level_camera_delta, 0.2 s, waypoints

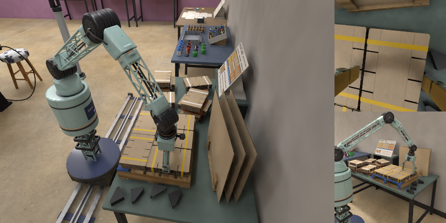R -11 915 724, 3 99 16, -17 16 -97, 162. Base. Camera 1055, -2 63 78, 100 3 0

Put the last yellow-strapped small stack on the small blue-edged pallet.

R500500502500500500499 B500500500
